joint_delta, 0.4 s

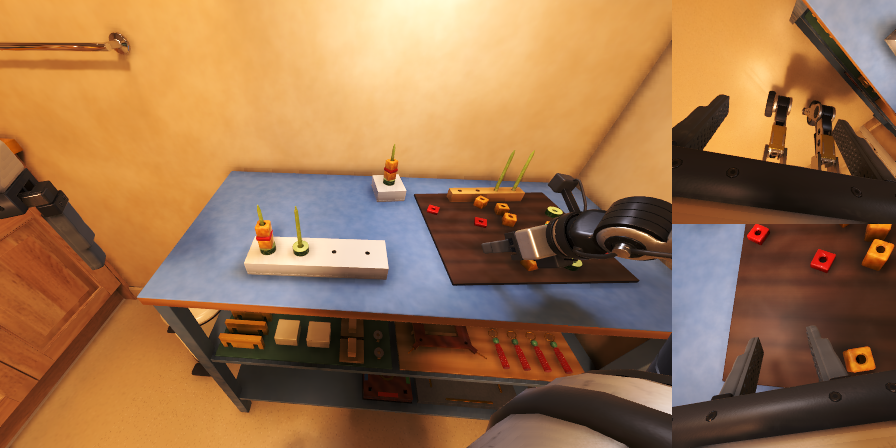R joints 75 124 -101 130 -122 30 34, 298 -494 888, 63 -12 -76, -19 -98 0, 47. L joints 109 45 -88 108 -72 100 -115, 397 169 1054, 0 0 -100, 0 -100 0, 110. Torso joints 376. Camera 116 -37 1258, 68 -34 -65, -44 -90 0

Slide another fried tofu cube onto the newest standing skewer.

R422534522376852419118500 L500500500500499500500500
